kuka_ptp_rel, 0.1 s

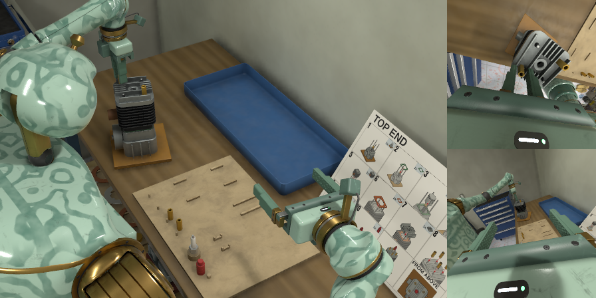R joints 25 51 5 122 -76 73 -57, 424 -200 389, 24 97 -7, 97 -24 -9, 110. L joints 74 64 -48 76 125 -135 -131, 502 511 229, 0 -1 -100, -12 -99 1, 22. Torso joints 311. Base. Camera -153 -722 1109, 49 60 -64, 77 -64 -1

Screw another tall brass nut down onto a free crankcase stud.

L: PTP_REL {A1 1.21, A2 0.54, A3 -2.09, A4 0.12, A5 -0.03, A6 1.44, A7 11.75}
